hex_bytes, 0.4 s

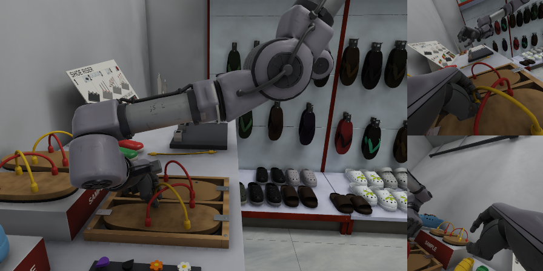R -98 236 828, -64 50 -59, -53 -84 -14, 11, tips 15 28 124, 22 64 125, 5 44 74, -11 40 66, -27 37 60. L -107 349 556, 29 93 22, 10 20 -97, 7, tips 14 -37 123, 21 -59 125, 5 -59 126, -12 -43 56, -28 -40 51. Base. Camera 390, 0 34 94, 100 0 0

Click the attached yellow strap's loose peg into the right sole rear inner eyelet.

6C278B8B3B1789C598E1F8008008008008008008008008008008008008008008006A47975327C379A65FCC580087B81180F78F8038007A18027FF81B8407FE80E833800800800
